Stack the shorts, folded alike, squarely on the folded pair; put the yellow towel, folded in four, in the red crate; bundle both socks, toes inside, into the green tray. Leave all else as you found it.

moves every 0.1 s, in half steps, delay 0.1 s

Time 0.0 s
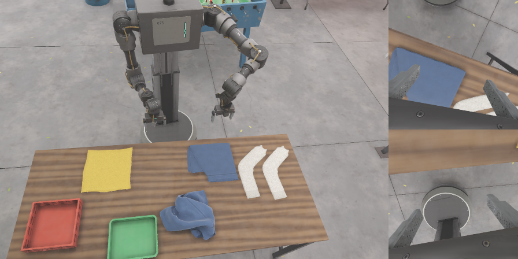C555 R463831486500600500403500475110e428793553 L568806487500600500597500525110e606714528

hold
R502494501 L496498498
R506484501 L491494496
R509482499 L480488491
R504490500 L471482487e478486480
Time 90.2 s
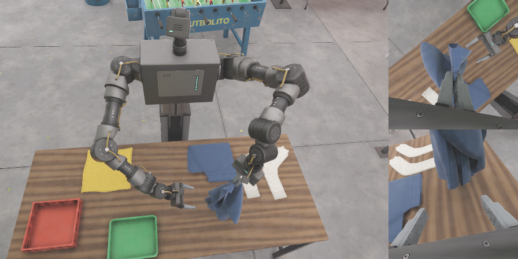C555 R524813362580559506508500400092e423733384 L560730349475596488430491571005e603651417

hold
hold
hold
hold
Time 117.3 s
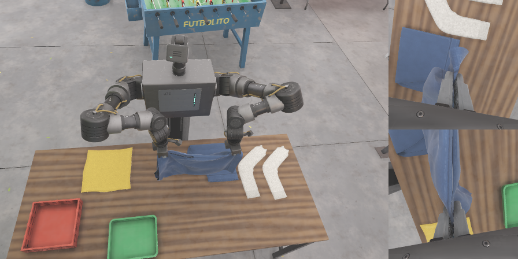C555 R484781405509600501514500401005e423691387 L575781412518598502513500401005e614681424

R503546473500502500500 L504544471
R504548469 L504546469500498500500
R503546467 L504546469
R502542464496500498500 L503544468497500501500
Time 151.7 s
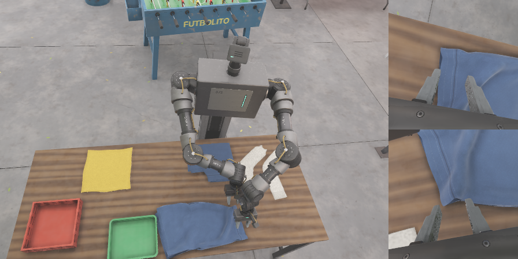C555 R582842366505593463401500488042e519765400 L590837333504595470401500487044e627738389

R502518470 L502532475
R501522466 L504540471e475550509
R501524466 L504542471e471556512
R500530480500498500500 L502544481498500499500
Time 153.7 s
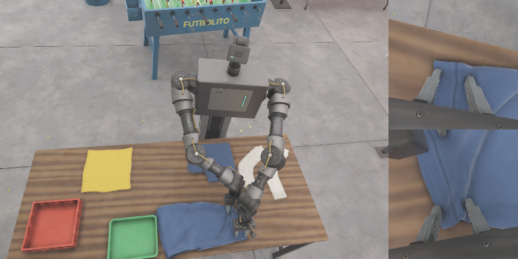C555 R583853358505593463401500487042e523769403 L591853326504595469401500487042e616755393

R500502500 L499502502
R500504500 L499504502
R500506500 L500506500
R502506501 L500504500
R501506503 L500506500
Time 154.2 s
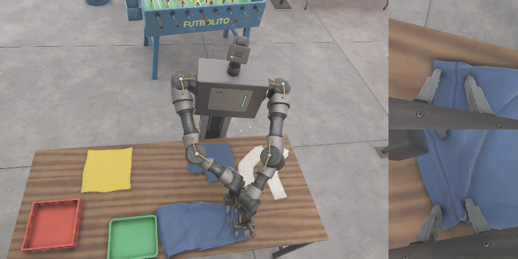C555 R583854358505593463401500487042e523769403 L591854326504595469401500487042e616756393

R499506502 L500506500
R498506499 L500506500
R500506500 L500504500
R500506500 L500506500
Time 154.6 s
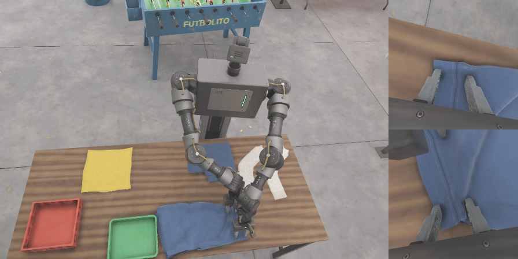C555 R583855358505593463401500487042e524770403 L591855326504595469401500487042e615757394

R500508500 L500506500
L500506500
L500506500
hold
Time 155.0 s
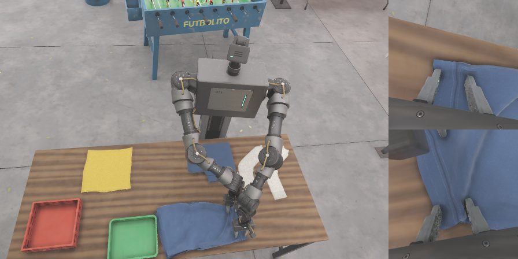C555 R583855358505593463401500487042e524770403 L591855326504595469401500487042e615758394

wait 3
R500506500500500500492 L500506500500500500490
L500506500500500500490
L500506500500500500490
hold
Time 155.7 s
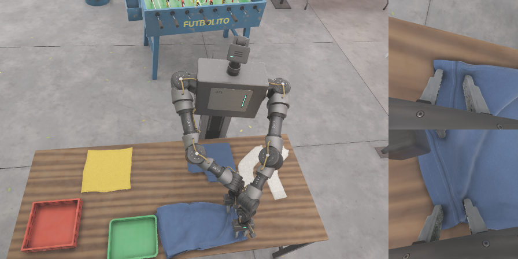C555 R583855358505592462401501487034e523771403 L591855326504595469401500487033e615758394

hold
hold
R498506499502500501490 L502508501503500499492
R498508499502500501490
hold
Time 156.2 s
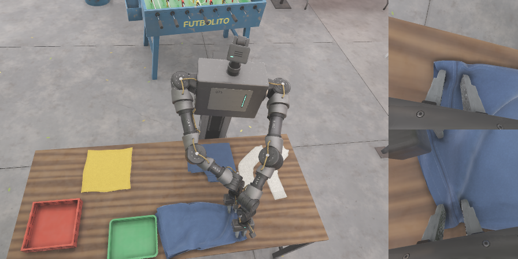C555 R583855358505593462401501487025e523771403 L591855326504595469401500487026e614758394

R498506499 L504506502
R498506499501500503490 L504506502500500500490
R498508499501500503490
R498508499499500502490 L503508499
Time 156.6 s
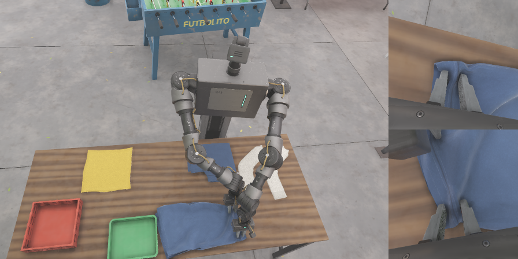C555 R583855358505593463401501487026e524771403 L591855326504595469401500487018e615758394

R496506498500500500500
R496506498502500501492 L502506501501500498491
R498508499502500501492 L503508499501500498491
R498508499502500501492 L504508500501500498494
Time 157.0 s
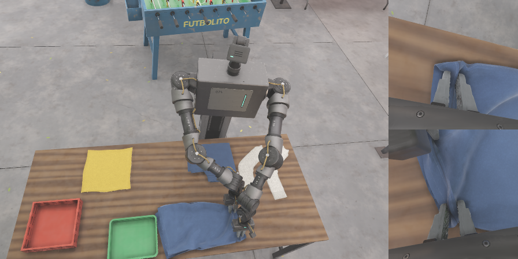C555 R583855358505593462401500487017e524771403 L591855326504595469401500487012e615758394

R498508499502500501495 L504506500501500498494
R498506499502500501495 L503508499500500500495
hold
R498508499 L503506499
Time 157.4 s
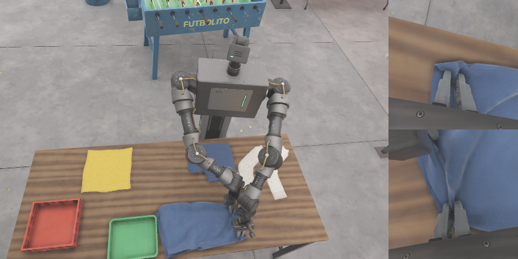C555 R583855358505593463401500487007e524771403 L591855326504595469401500487011e614758394

hold
hold
hold
R501502498500500500500
hold
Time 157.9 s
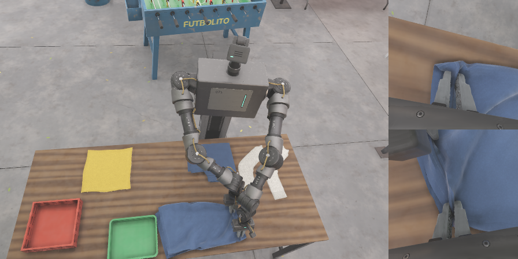C555 R583855358505593463401501487007e524771403 L591855326504595469401499487011e615758394

hold
hold
hold
R501502498
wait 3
R500502500500500500519
R500504500
R497508501
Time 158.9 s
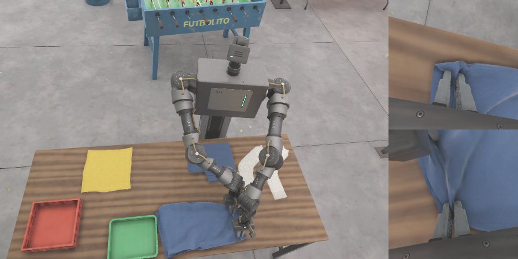C555 R583855358505593462401500487006e524770403 L591855326504595469401500487011e615758394

hold
R500506500502500501517
hold
hold
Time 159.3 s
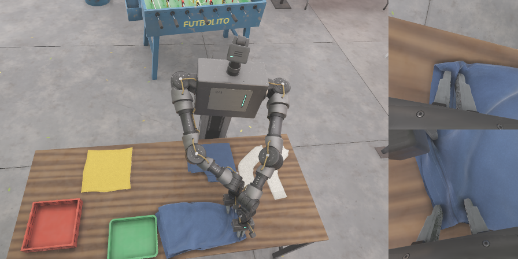C555 R583855358505593463401500487042e523771403 L591855326504595469401500487011e615758394

hold
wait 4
R500500500500500500503
R500494500500500500506
R502484501
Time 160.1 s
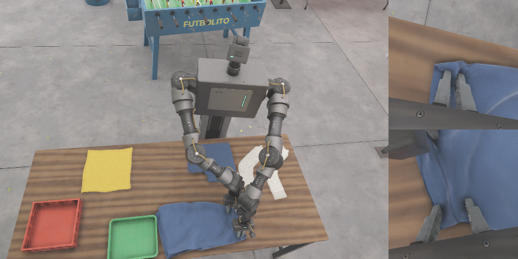C555 R583855358505593463401500487042e523771403 L591855326504595469401500487011e615758394

R502476501501500503505
R503476503
R504482506500500504505
R506490507499500508500
